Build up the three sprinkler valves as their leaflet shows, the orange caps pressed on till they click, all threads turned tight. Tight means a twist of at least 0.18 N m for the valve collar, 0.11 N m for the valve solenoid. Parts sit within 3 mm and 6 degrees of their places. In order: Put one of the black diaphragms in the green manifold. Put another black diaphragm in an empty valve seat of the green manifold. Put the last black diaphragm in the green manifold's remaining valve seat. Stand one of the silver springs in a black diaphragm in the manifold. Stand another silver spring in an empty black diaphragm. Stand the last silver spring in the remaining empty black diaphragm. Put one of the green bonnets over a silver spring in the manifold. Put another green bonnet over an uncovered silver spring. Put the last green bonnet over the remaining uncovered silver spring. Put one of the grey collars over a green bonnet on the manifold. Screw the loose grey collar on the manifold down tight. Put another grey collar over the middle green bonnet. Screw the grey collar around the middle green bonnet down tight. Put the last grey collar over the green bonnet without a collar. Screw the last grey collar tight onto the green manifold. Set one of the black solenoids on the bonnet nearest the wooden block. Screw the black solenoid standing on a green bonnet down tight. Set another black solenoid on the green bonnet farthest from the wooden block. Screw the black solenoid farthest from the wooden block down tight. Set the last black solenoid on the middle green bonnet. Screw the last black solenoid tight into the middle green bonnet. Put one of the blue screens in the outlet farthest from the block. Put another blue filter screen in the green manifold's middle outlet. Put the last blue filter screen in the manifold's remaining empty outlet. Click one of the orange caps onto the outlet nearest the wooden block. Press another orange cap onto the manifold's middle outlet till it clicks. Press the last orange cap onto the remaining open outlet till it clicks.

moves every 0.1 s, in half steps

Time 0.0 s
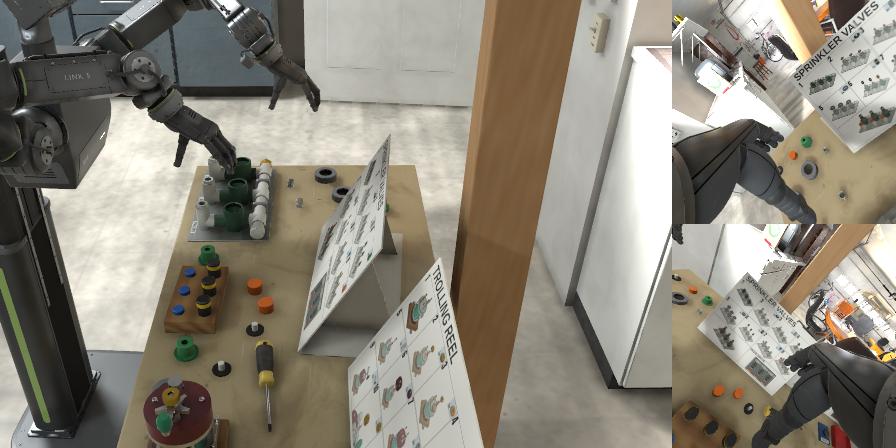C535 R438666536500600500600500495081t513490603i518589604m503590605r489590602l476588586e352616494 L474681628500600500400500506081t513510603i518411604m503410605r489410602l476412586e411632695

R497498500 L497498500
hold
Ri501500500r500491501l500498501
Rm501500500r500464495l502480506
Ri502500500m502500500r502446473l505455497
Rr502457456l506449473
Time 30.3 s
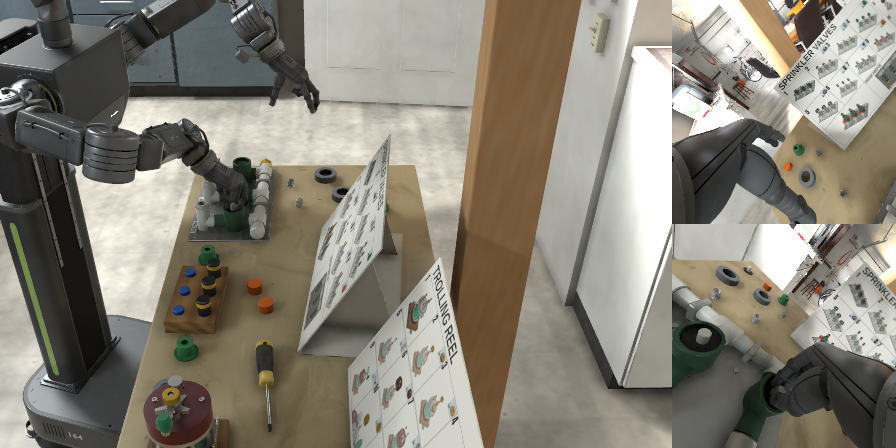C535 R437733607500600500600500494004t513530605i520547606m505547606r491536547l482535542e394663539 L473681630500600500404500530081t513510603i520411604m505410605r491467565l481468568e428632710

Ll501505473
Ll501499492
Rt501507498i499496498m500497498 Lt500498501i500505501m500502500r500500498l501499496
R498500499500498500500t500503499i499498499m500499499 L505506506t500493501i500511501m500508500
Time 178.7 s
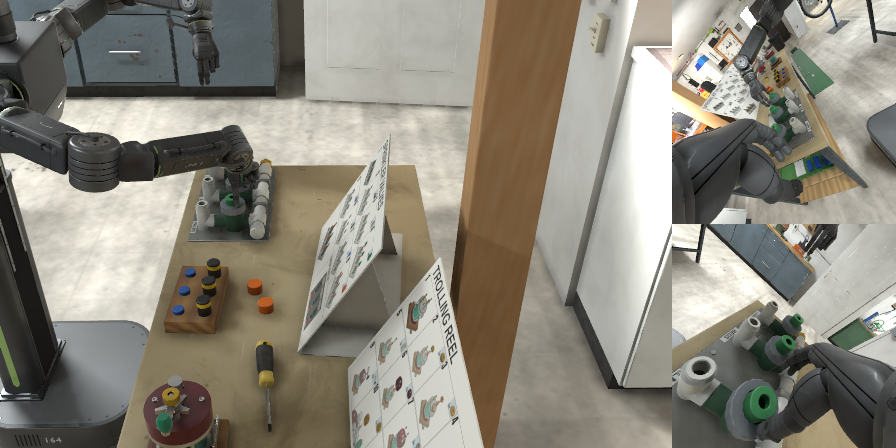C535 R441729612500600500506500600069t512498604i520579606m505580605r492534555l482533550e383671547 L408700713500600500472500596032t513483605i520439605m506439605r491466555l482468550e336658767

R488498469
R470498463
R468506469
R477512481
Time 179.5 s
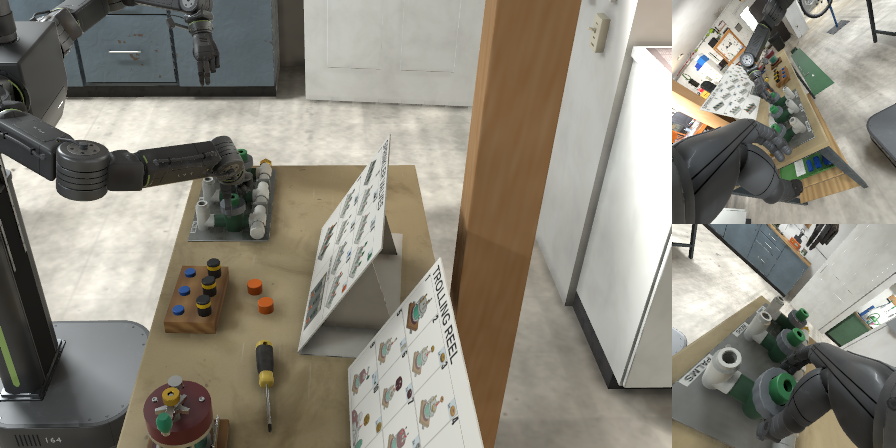C535 R438732606499600499516501599069t512498604i520579606m505580605r492534555l482533550e379673541 L408700713500600500472500596032t513483605i520439605m506439605r491466555l482468550e336658767

R497502498498602499500e478448469
R496498499501612498500
R493496502504614498500e488460486
R495496504504614498500
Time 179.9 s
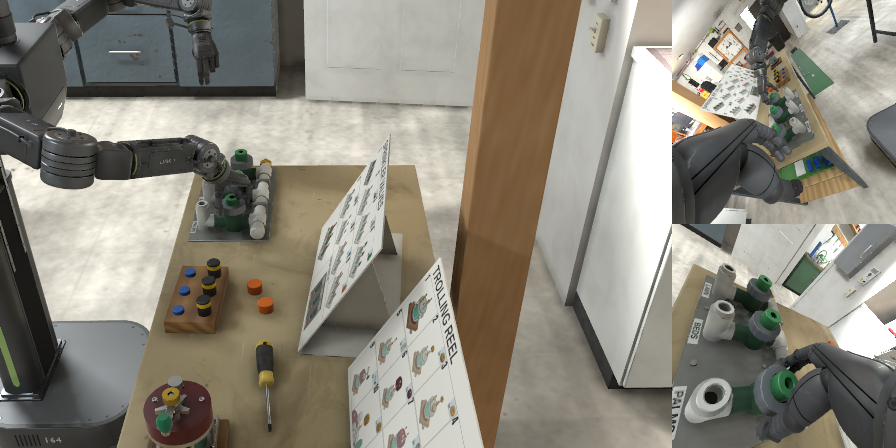C535 R437733606498600498569503572069t512498604i520579606m505580605r492534555l482533550e376664537 L408700713500600500472500596032t513483605i520439605m506439605r491466555l482468550e336658767

R498496503504592498500
R502494501504560495500
R502496501
hold
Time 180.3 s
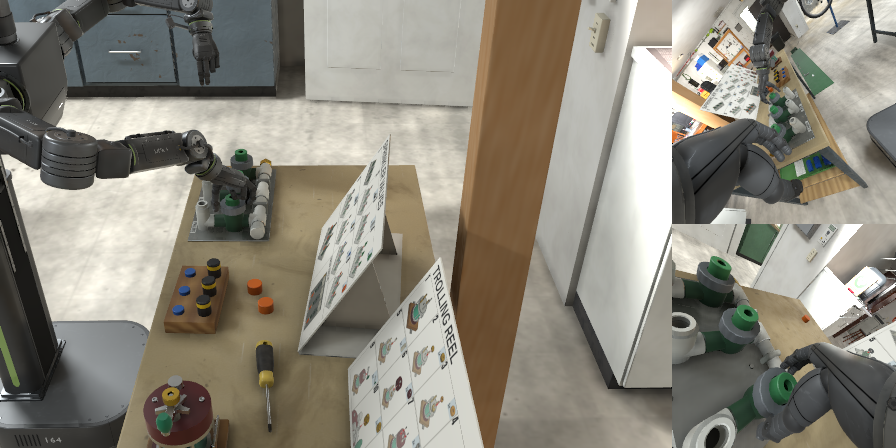C535 R438732606500600500589500546069t512498604i520579606m505580605r492534555l482533550e375664537 L408700713500600500472500596032t513483605i520439605m506439605r491466555l482468550e337658767

hold
R498498499500500500500
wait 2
R521500488
R536500484
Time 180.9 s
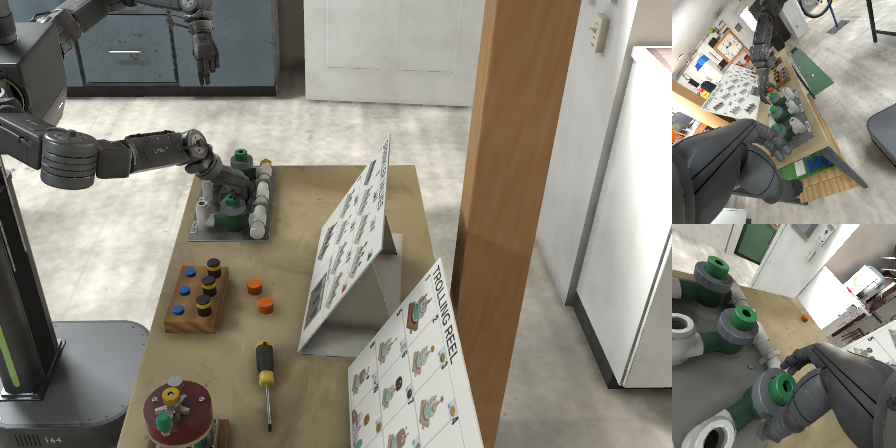C535 R438732606500600500589500545069t512498604i520579606m505580605r492534555l482533550e376665537 L408700713500600500472500596032t513483605i520439605m506439605r491466555l482468550e337658767

R524500505
R500500537
R494500562t501502500
R506500576t503505501
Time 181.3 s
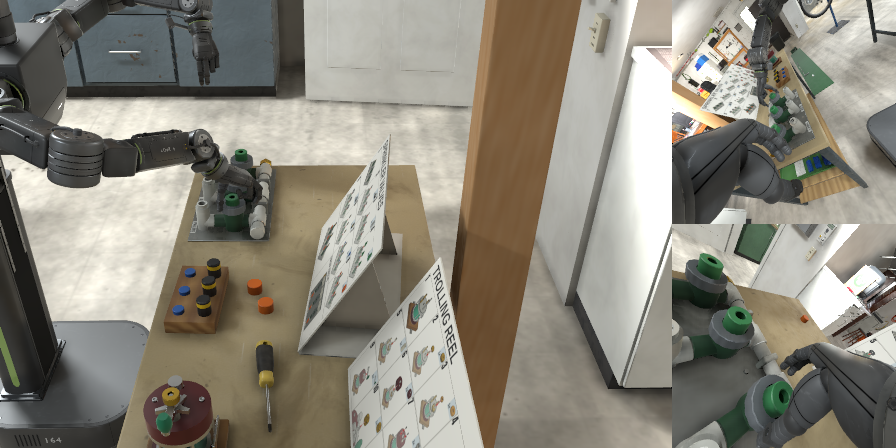C535 R441733609499600500589501545075t509492603i520579606m505580605r492534555l482533550e378665540 L408700713501600500472500596032t513483605i520439605m506439605r491466555l482468550e337658767

R536498569t504509502
R563500549t500512502e540500564
R575500513t496513502
R572500476t493512501
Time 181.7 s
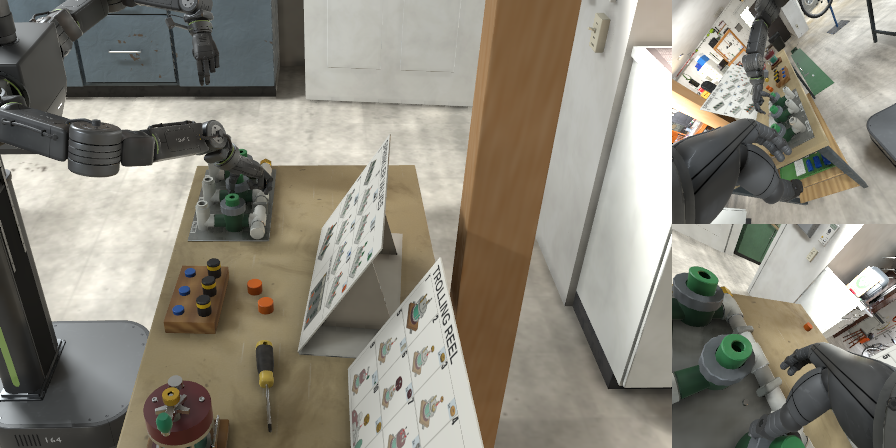C535 R448733619499600500589501545068t520499605i520579606m505580605r492534555l482533550e385666549 L408700714500600500472500596032t513483605i520439605m506439605r491466555l482468550e337658767

R550498442t491508500
R520498425t493502499
R484498427t498496500
R455498440t501493500
